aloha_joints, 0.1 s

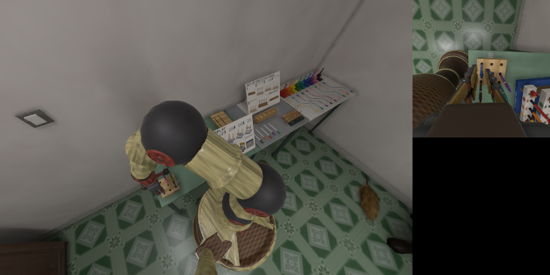R joints -37 0 43 111 2 25 -55, 358 251 149, 1 2 -100, 100 0 1, 20. Torso joints 249. Camera 33 153 969, 47 -33 -82, -58 -82 0
[-0.644, 0.004, 0.743, 1.935, 0.032, 0.440, -0.956, 0.15, 0.249]

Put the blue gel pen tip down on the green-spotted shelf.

[-0.636, 0.017, 0.763, 1.932, 0.057, 0.398, -0.986, 0.15, 0.249]
